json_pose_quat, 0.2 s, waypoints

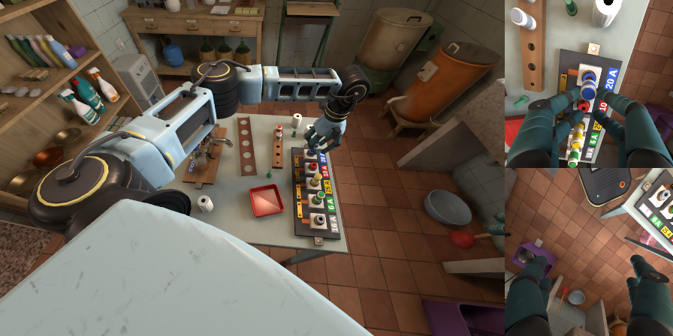R 388 -322 254, 0 0 -100, 38 93 0, 112, tips 19 -66 131, 19 66 131, -19 66 131, -19 -66 131. L 546 68 97, 0 0 -100, 64 -77 0, 17, tips 18 16 131, 19 -17 132, -19 -15 130, -19 14 130. Base. Head 35 57. Camera 111 39 542, 44 31 -84, 57 -82 0
{"right": {"position": [0.388, -0.322, 0.254], "rotation": [0.001, -0.192, -0.981, 0.000], "gripper": 0.112, "thumb": [0.019, -0.066, 0.131], "index": [0.019, 0.066, 0.131], "middle": [-0.019, 0.066, 0.131], "ring": [-0.019, -0.066, 0.131]}, "left": {"position": [0.546, 0.068, 0.097], "rotation": [0.002, -0.940, -0.342, 0.000], "gripper": 0.017, "thumb": [0.018, 0.016, 0.131], "index": [0.019, -0.017, 0.132], "middle": [-0.019, -0.015, 0.130], "ring": [-0.019, 0.014, 0.130]}, "base": [0.000, 0.000, 0.000], "head": [0.610, 0.995]}

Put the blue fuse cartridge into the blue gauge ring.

{"right": {"rotation": [0.001, -0.189, -0.982, -0.002]}, "left": {"position": [0.549, 0.070, 0.088], "rotation": [-0.001, -0.940, -0.342, 0.002], "gripper": 0.003, "thumb": [0.018, 0.011, 0.130], "index": [0.019, -0.009, 0.129], "middle": [-0.019, -0.011, 0.129], "ring": [-0.019, 0.010, 0.129]}, "base": [0.001, 0.000, 0.000]}
